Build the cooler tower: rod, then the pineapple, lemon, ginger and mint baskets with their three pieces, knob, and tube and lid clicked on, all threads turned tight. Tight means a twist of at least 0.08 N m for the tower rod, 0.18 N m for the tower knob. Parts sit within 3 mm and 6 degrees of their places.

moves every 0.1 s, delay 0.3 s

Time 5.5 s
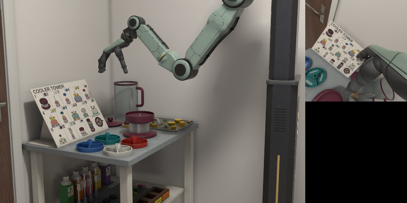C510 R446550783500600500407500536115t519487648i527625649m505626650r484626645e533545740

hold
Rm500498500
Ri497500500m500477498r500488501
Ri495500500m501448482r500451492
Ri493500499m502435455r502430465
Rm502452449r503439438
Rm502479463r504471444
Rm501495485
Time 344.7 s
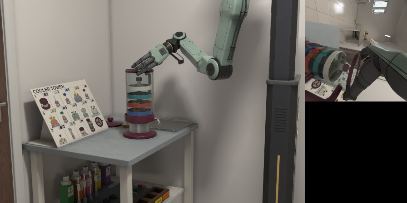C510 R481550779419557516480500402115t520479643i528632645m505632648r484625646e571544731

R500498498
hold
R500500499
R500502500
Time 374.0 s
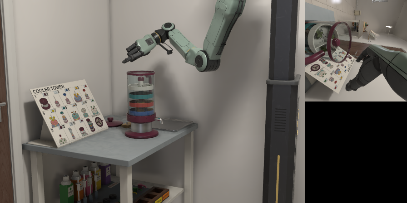C510 R464539800422557526468500405059t520500650i520605650m508553590r487548580e559536747

R470511541501508501500t500511500i500495500
R471511539501508501500t500511500i500496500
R473510536501507500500t500511500i500498500
R477508532501505500500t500501500
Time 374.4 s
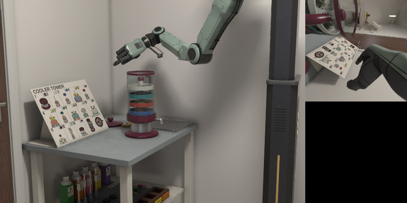C510 R450544818425557535457499410044t519509649i520592650m508553590r487548580e551528757

R481507527501504500500t500510499i501487498m500500498r500500498
R488505518t500501500i500499500m499500500r500500499
R494501508t500504500m500500501
Ri499506501m500500501r500500501
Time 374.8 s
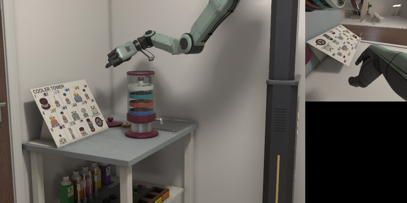C510 R439549834428556541450500413033t519518649i520589650m508552590r487548580e543517767

Rt500502500
hold
Rt500501500
R500501500
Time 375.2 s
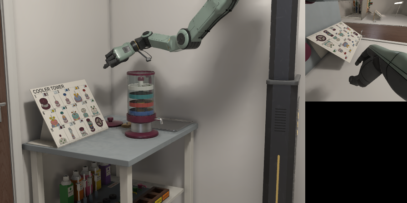C510 R436549837429556543449500414029t519522649i520588650m508552590r487548579e540511771

hold
hold
R500500500
R500501500
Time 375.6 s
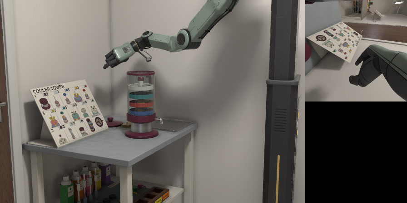C510 R436550837429556543449500414028t520524649i520588650m508552590r487548580e540512770

hold
hold
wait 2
R500503500e500504500
R500508500e500508500
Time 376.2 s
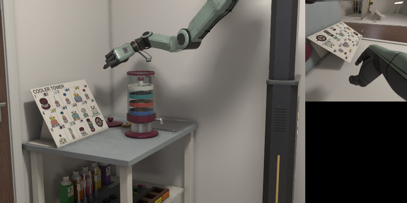C510 R436550837429556543449500414028t520524649i520588650m508552590r487548580e540512770

R500512500e500513500
R500516500e500517500
R500521500e500520500
R500524500e500521500
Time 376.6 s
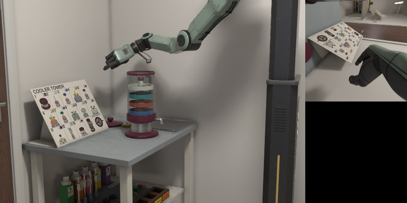C510 R436552837429556543449500414028t519524649i520588650m508552590r487548580e540513770

R500526500e500521500
R500523500e500521500
R500521500e500521500
R500521500e500521500
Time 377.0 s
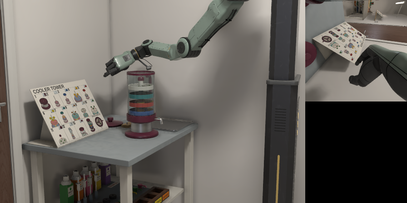C510 R436562837429556543449500414028t519524649i520588650m508552590r487548580e540522770

R500521500e500521500
R500520500e500521500
R500519500e500521499
R500520499e500521499
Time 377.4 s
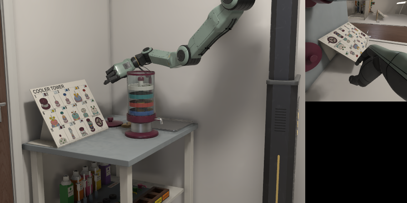C510 R436573837429556543449500414028t520524649i520588650m508552590r487548580e540531770

R500519499e500520500
R500520500e500520500
R500521500e500521500
R500521500e500521500
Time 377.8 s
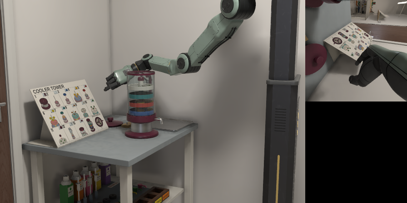C510 R436582837429556543449500414028t520524649i520588650m508552590r487548580e540541770

R500520500e500521500
R500520500e500521500
R500521500e500521500
R500521500e500521500
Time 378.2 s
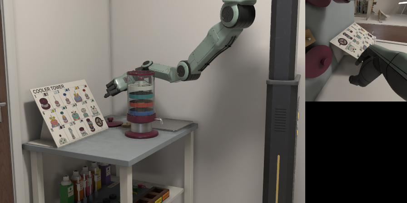C510 R436591837429556543449500414028t519524649i520588650m508552590r487548580e540550770

R500520500e500521500
R500520500e500521500
R500519500e500521500
R500516500e501521500
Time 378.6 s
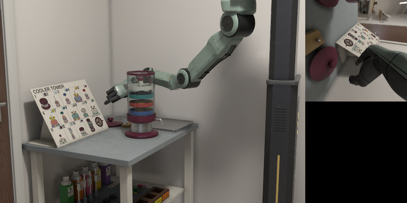C510 R436600837429556543449500414028t519524649i520588650m508552590r487548580e540559770

R500512500e501518500
R500508499e501511500
R500503499
hold
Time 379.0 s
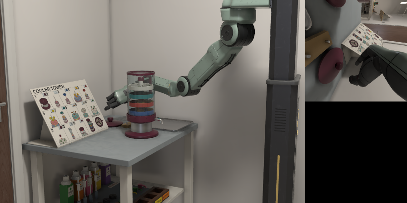C510 R436608837429556543448500414028t520524649i520588650m508552590r487548580e540569770

hold
hold
R500511500
R500520500
R500523500
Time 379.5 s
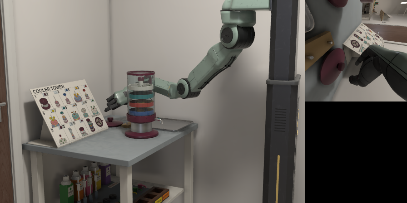C510 R436610837429556543449500414028t520524649i520588650m508552590r487548580e540572770

R500522500
R501519500
R501515500
R500508500
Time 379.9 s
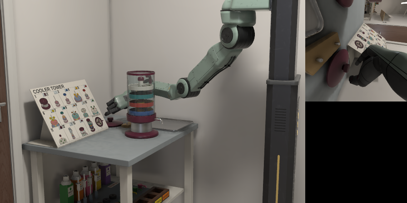C510 R436617837429556543449500414028t519524649i520588650m508552590r487548580e539571771

hold
hold
hold
hold
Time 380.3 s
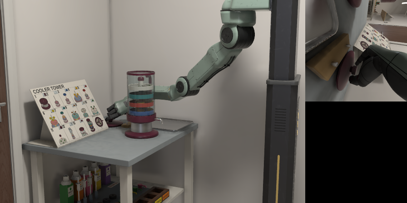C510 R436623837429556543449500414028t519524649i520588650m508552590r487548580e539569772

Rt500503500i500496500
Rt500505500i500495500
Ri500495500
Rt500504500i501494500
Rt500504500i501494500
Ri501494500
Rt500504500i500495500
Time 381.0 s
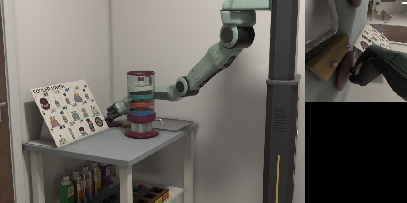C510 R436623837429556543449500414021t520528649i520584650m508552589r487548580e539569772

Rt500502499i500497499
Rt501508498i501492497m500500498r500500498
Rt501513497i502487496m500500496r500500496
R500494500t501515497i502486496
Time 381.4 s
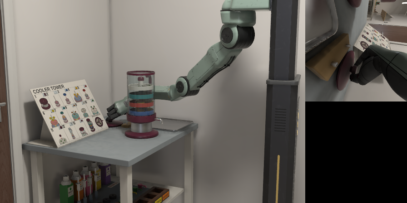C510 R436623837429556543449500414016t520530649i521579651m508552589r487548580e539569772

R500483500m500500496r500500496
R503472500m500500496r500500497
R507464501m500500496r500500497
R513458501m500500496r500500497
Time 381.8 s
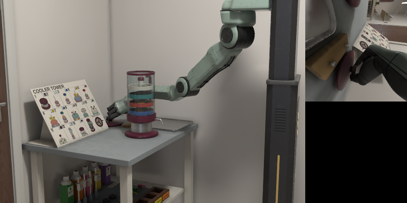C510 R436621837429556543449500414014t520531648i521578649m508552586r487548576e539570771

R518452501
R521448499499500501500m500500496r500501497
R523445497
R523443495m500501497r500501497
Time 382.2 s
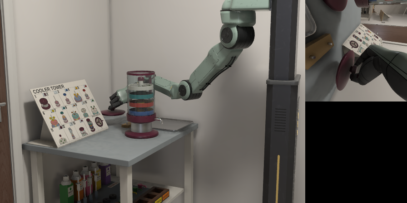C510 R440604837429556543448500414014t520531648i521578650m508553581r487549572e542573770

R521442492
R520442488m500501498r500501498
R518443483
R517444477r499502499
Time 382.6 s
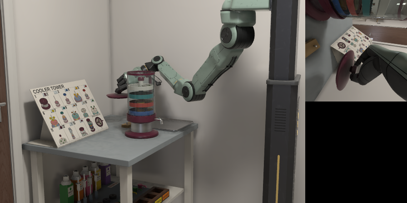C510 R451580836429556543448499415015t520531648i521578649m508553577r487550569e546575770

R517447472
R518452466
R519458459
R520466453
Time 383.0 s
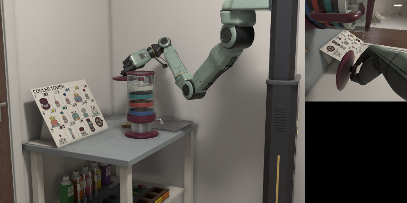C510 R459555827429556543448499415015t520531648i521578649m508554575r486551567e547574773

R522477448
R524487445
R525495444
R523502449
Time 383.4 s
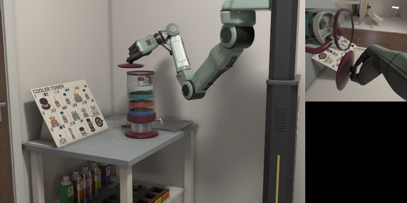C510 R469538808429556543448500415015t520531648i521578649m508554575r486552567e546574772

R517507461
R511509474
R505506488
R500503497
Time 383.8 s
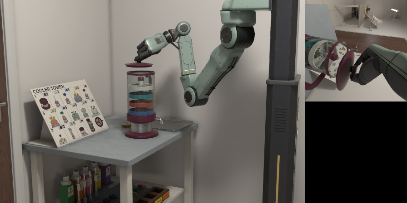C510 R480536785429555544447500415015t520531648i521578649m508554575r486552567e549581766

hold
hold
R500499500
hold
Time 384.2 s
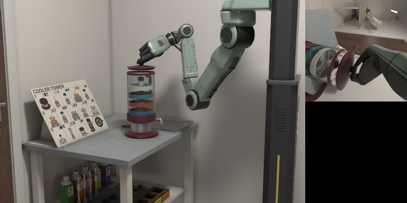C510 R482539781429556543448499415015t520531648i521578649m508554575r486552567e550584762

hold
Rt501516496i502485496
R500502500t502528491i504474491m500500501r500499501
R499504499t504536487i506466486
R499504499
R500505500t504536486i506465485r500501500
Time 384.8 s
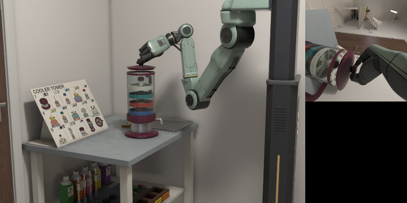C510 R482539781429556542448499414015t520532648i521578650m508554575r486552567e550584762

R500505500
R500505500m500500499r500501499
R500504500
R500505499
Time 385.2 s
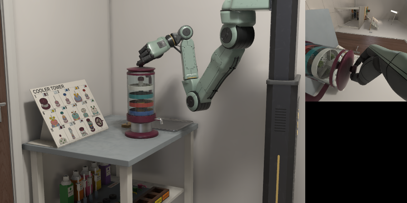C510 R482541781429556542448499414013t519533648i523578650m508554576r486551568e551586760

R500506499t507535487
R500500500
hold
R500500500
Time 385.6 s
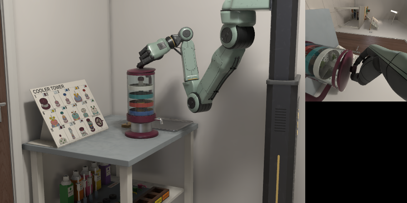C510 R482543781428555542448499414013t518533648i524577650m508554575r486552567e552587759

hold
hold
hold
hold
R500501499t507536486i503465485
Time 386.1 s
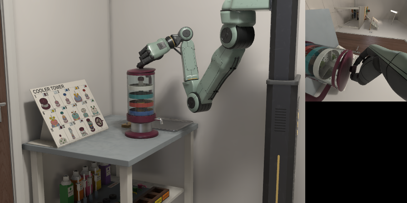C510 R482542781429556542448499414013t519533648i524577650m508554575r486552567e552587759

hold
R500501500
R500501500
hold
R501501499
hold
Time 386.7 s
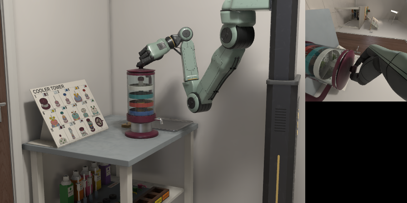C510 R482543781429556542448499414014t520533648i521577649m508554575r486552567e552587759

R500502500
hold
hold
R501501500
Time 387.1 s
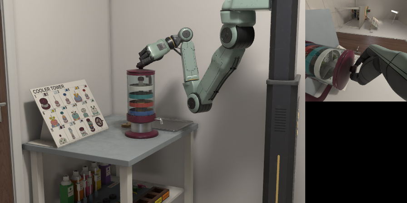C510 R482543781429556543448499414013t520533648i521577650m508554575r486552567e552588758

hold
R500502499
hold
R501501500
R500500501
R500500500
R501499500
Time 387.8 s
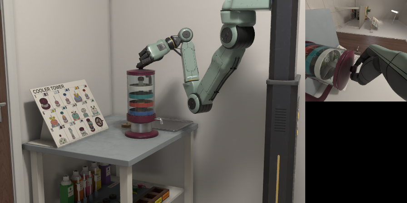C510 R482544781429556543448499414013t519533648i520578650m508554575r486552567e552588758

R502499500
R502500499
R501501499
R501501500
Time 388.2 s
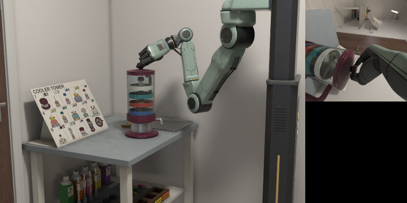C510 R482543781429556543448499414013t520533648i520578650m508554575r486552567e552588758

R501502501
hold
R501502500
R500503500
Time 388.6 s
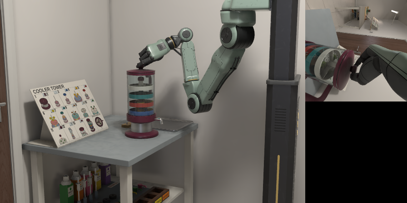C510 R482544781429556543448499414013t520533648i520578650m508554575r486552567e552588758

hold
R501502500
R500501499
R499501499
R499502500
hold
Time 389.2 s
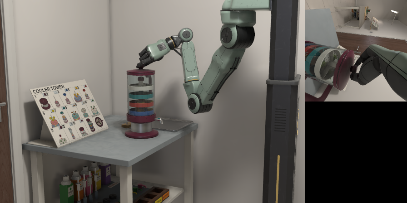C510 R482544781429556543448499414013t519533648i520578650m508554575r486552567e553588758

hold
R499501499
R498500499
R498500500
hold
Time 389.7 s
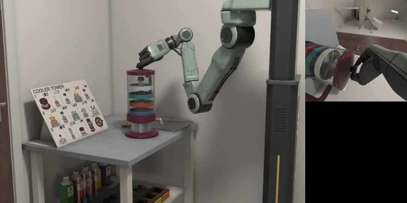C510 R482544781429556543448499414013t519533648i520578650m508554575r486552567e552588758

R499499500
R499499501500500500500
R499501501
R499502500
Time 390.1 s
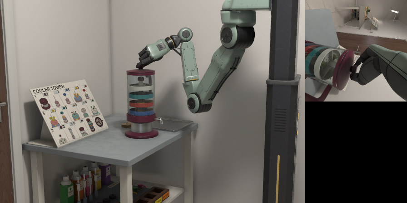C510 R481544781429556543448499414013t520533648i521577650m508554575r486552567e552588758

R499502500
R499502501
hold
hold
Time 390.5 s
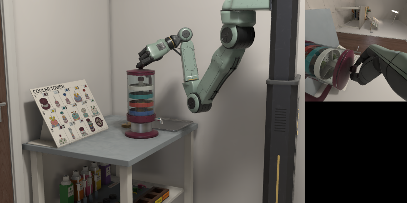C510 R481544781429556543448500414013t520533648i521577650m508554575r486552567e552587758

R500501501
R501501502
R500501502
R501499502
R502499501
R502500501
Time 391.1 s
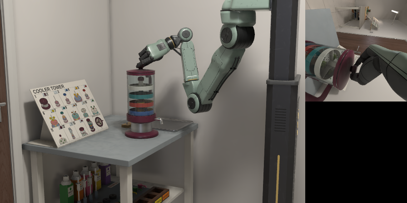C510 R481544781429556543448500414013t520533648i520578650m508554575r486552567e552588758

R502500501t505535486
R503500501
R503501500
R501502501
hold
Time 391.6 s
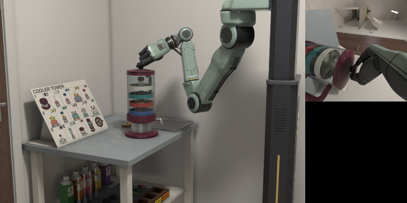C510 R482543781429556542449500414013t521533648i520578650m508554575r486552567e552587759

R501501501
R501502501
R501502501
R501502500
R502502500
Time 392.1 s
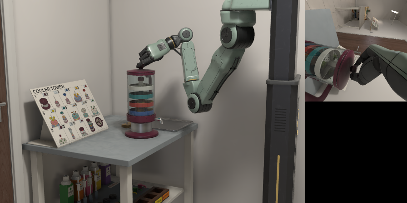C510 R482544781429556543448499414013t520534648i520578650m508554575r486552567e552588758

R503500499
R501501500
R499502500
R500502500
hold
R500503500
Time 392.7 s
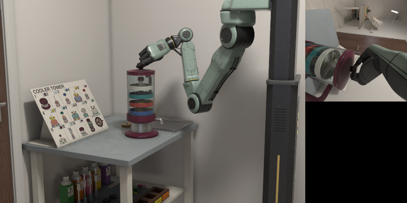C510 R482544781429556543448499414013t520534648i520578650m508554575r486552567e552588758

hold
R500501499
hold
hold
R499502500
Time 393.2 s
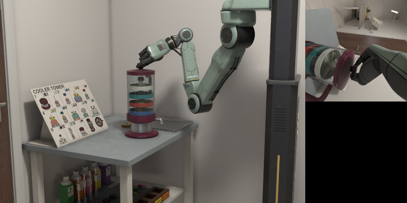C510 R482544781429556543448499414013t519534648i520578650m508554575r486552567e552588758

R499503500
Rt505535487
R499502499
R499501498
R499501497
